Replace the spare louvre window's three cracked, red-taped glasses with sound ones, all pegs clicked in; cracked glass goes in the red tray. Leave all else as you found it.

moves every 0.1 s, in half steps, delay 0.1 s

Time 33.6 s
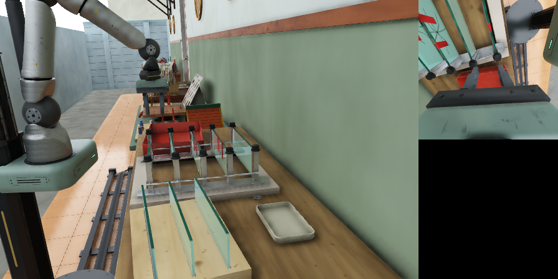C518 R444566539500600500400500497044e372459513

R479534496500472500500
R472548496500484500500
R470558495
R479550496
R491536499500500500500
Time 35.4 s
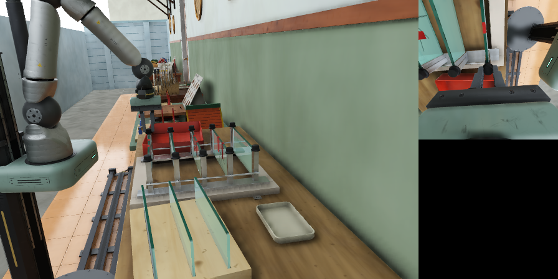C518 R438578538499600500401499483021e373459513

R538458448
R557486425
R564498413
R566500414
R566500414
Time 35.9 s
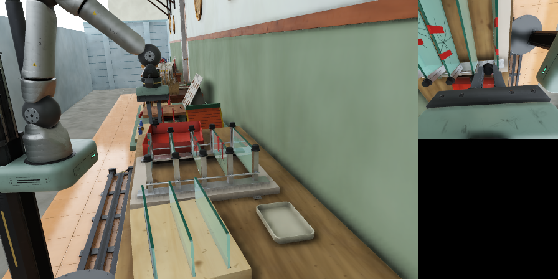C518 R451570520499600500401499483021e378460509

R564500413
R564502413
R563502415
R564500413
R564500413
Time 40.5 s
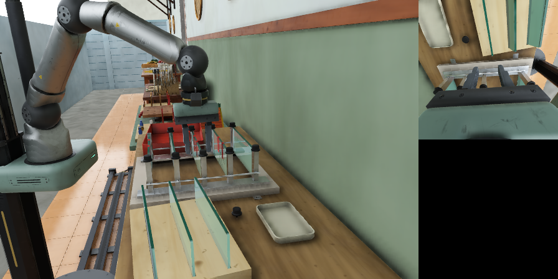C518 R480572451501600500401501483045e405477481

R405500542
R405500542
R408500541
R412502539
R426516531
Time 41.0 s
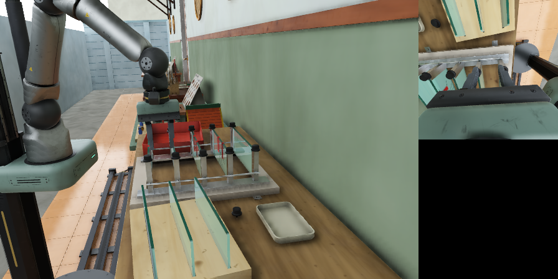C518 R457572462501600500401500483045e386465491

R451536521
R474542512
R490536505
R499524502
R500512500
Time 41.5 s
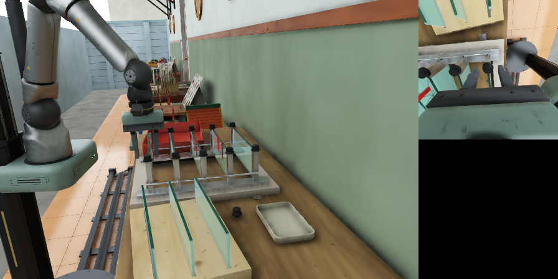C518 R450581465500600500401500483045e386464492

hold
hold
R503500499500500500460
R500500500500500500460
R500500500500500500464
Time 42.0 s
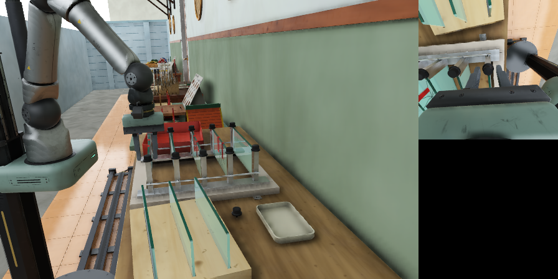C518 R450582465500600500401500483021e386465492

hold
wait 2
R500486500
R501470498
R509442496
R526428493
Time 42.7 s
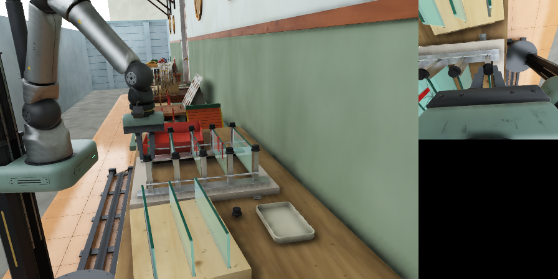C518 R451576465500600500401500483021e383463493

R557458484
R589486476
R601498471
R602500470e578544474
R602500470
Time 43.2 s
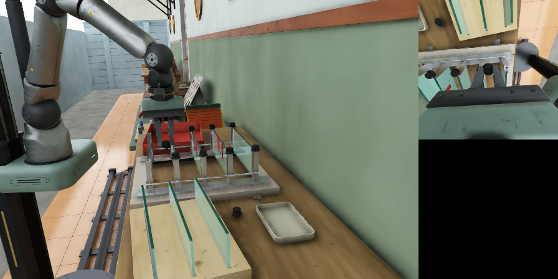C518 R473570458500600500401500483021e398471487

R603502472
R601504471
R601508471
R594526472
R583548474
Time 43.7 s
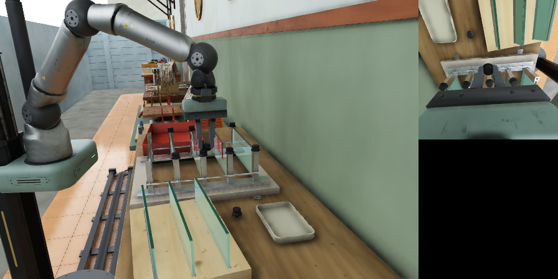C518 R498571451499600500401499483021e419490479

R558574482
R531594491
R512602496
R504604498
R500594500
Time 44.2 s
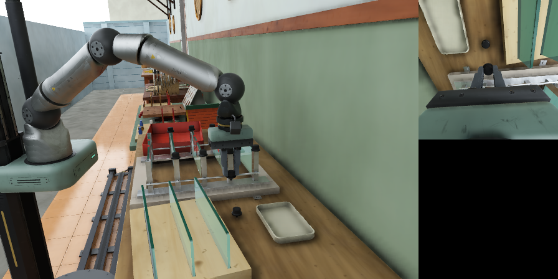C518 R510595447500600500401500483021e430506475

R498578499
R498552499
R500532500
R500516500
R500508500
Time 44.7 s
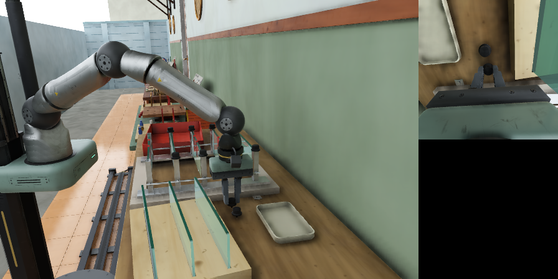C518 R509611447500600500401500483021e433512474

R500502500
hold
hold
R500502500500500500516
hold
R500500500
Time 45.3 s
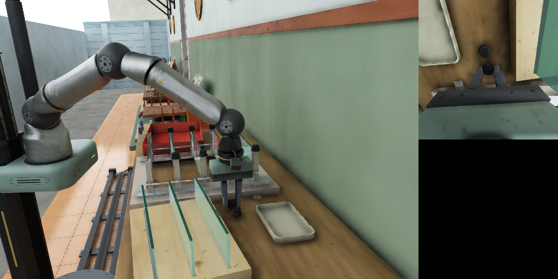C518 R509612447500600500401500483037e433512474

hold
R500484500
R500460500
R500432500
R500412500
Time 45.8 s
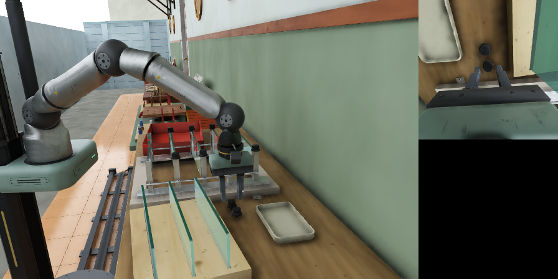C518 R509601447500600500401500483037e431508475

R499400502
R495398504
R483404515500500500508
R465416530
R445438546
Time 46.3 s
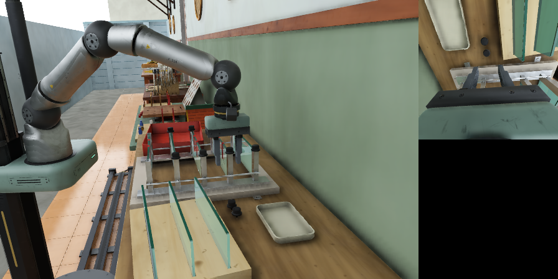C518 R505577451501600500401501483045e422493479

R432464556
R423484562
R419496565
R419500565
R421500566
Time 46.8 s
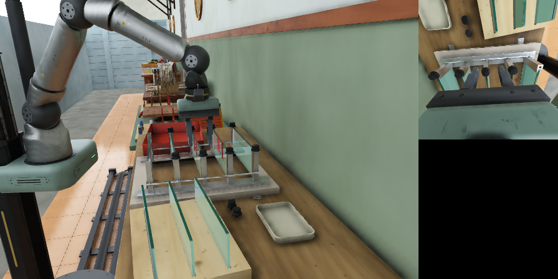C518 R484572468501600500401501483045e405474489

R421500566
R421500566
R422500564
R420498563
R419498565
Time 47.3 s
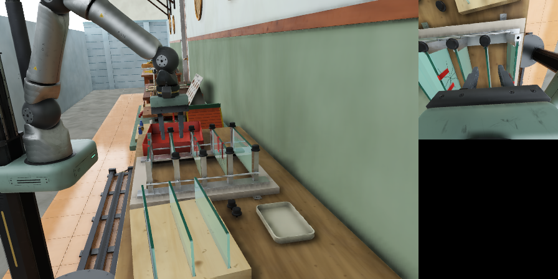C518 R462572486501600500401501483045e387464499

R421500566
R427512560
R437532550
R459552535
R480568516
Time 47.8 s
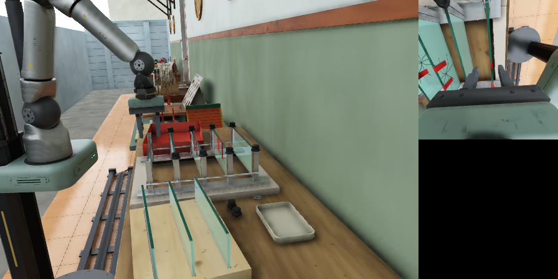C518 R444581502501600499401500483045e376460505

R495564504
R500546500
R500524500
R500510500
hold
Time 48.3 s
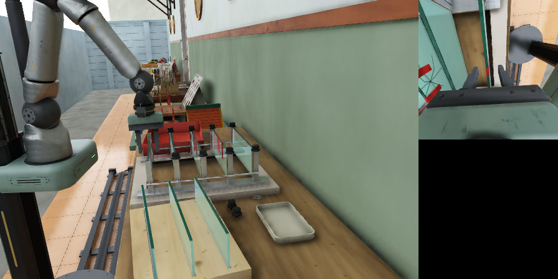C518 R443590502500600500401500483045e384462503

hold
R501498498500500500460
R500498500500500500460
R500500500500500500460
R502500501500500500488
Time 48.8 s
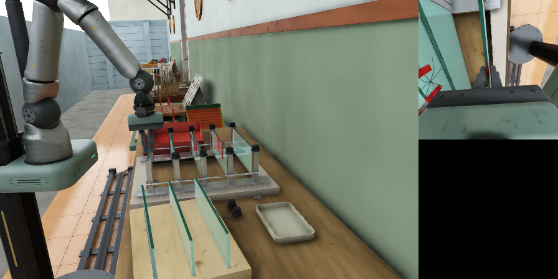C518 R444589502500600500401500483005e384462503

hold
R500500500
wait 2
R500474500
R500446500
R500424500
R501410498
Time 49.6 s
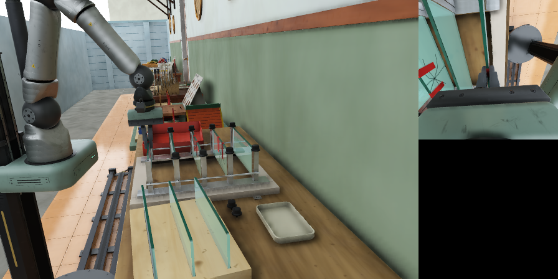C518 R443582502500600500401500483005e376460505

R500404500
R500408504
R504418519500500496500
R507432538502500489500
R514462568502502482500
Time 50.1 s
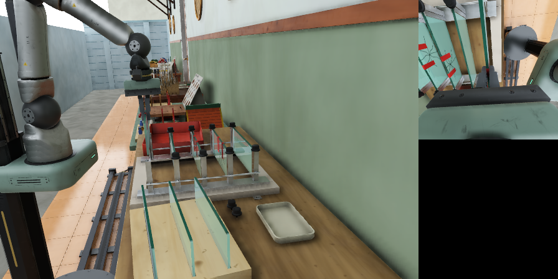C518 R444557505503600500401503484005e361458511

R518494592503502476500
R519508602504502474500
R518506603504504474500
R519506604504504472500
R518506603504502472500
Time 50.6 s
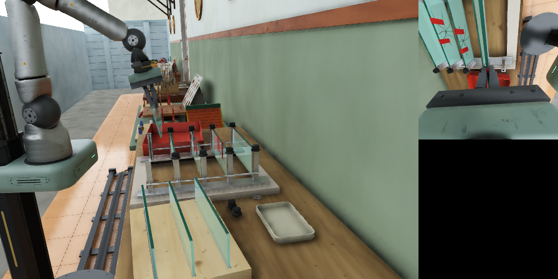C518 R450557533528596502405528487005e355457514

R518504603505502473500
R519504602504502474500
R519506602504502474500
R517506601504502474500
R517504601504502474500
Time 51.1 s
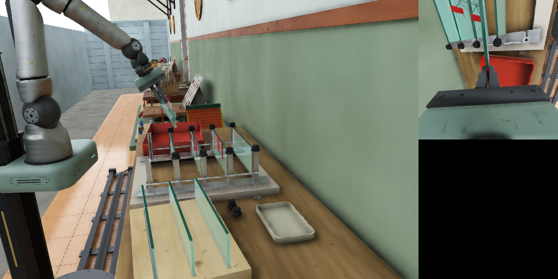C518 R455558561551586504415551491005e363458516

R518504603505502473500
R515504597504502474500
R513502584505502477500
R511500561503502483500
R506500539502502489500
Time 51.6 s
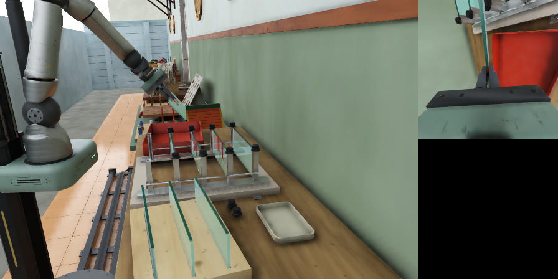C518 R459559584568573505427568494005e380462521

R503498518502500494500
hold
R501500498
hold
R500500500
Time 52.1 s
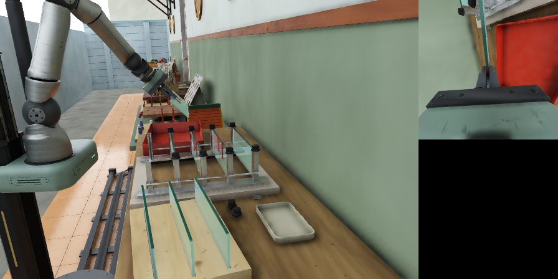C518 R460560587570571505429570495005e382462522

R501514513
R502532530
R505552548
R506566558
R508574562501500498500
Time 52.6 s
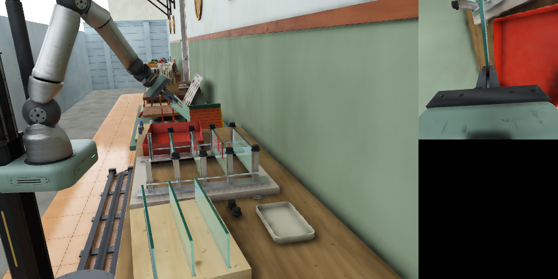C518 R460569595570571505429570495005e396469530

R506576558
R503580544
R503586525
R501578510
R498564503
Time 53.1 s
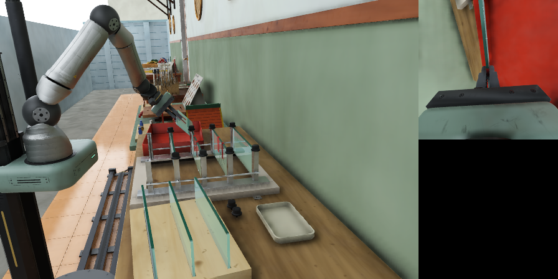C518 R462593607571571505430571495005e412484544

R498542499
R499526497
R499512497
R500506500498500499540
R500500500498500499540
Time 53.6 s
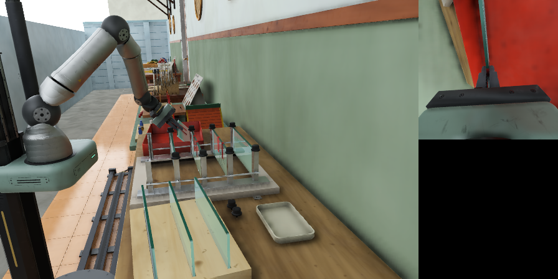C518 R462601607571571505429571495006e415489547

R500500500500500500540
R500500500500500500540
R500500500500500500540
R498498499500500500524
hold
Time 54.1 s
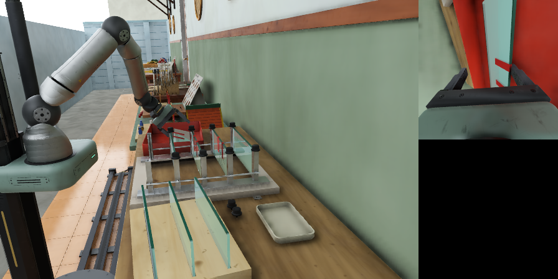C518 R462601607571571505430571495110e415489548

hold
hold
hold
R486500500
R471494498
R471468498
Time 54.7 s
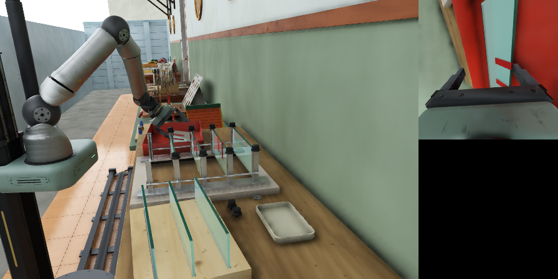C518 R459600607571571505430571495110e414488548

R478442493502500501460
R487424475500500504460e459444448
R494418454497498508460e450436429
R502430430497498512474
R505444413498496515500
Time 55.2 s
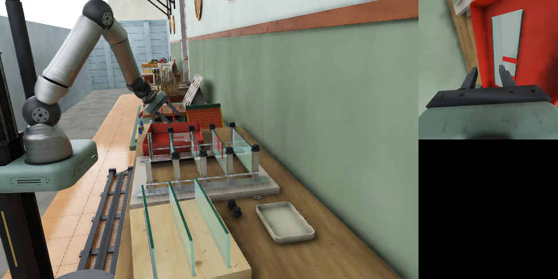C518 R456580594565575505425566493044e401472533

R509452407497496517500
R509454404497496517500
R508454405497496517500
R508456405497496517500
R506464400497496517500
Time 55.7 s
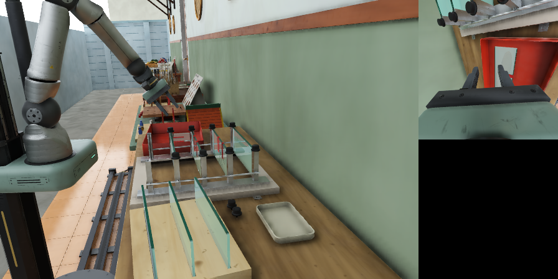C518 R458567568552585506416553488044e379461516

R504472396497496517500
R500482396497496517500
R498492395497496517500
R494502392497496517500
R493506391498496515500
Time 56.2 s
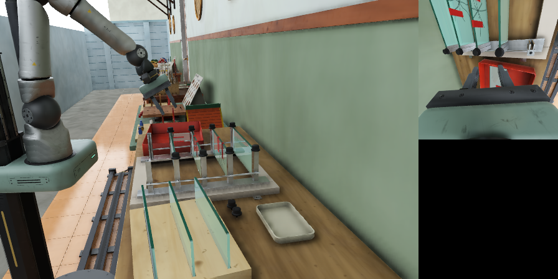C518 R457564538539592505409539484044e364458513

R493508391496496514500
R492508393496496514500
R492510393498496515500
R493508391498496515500
R494508392496496514500
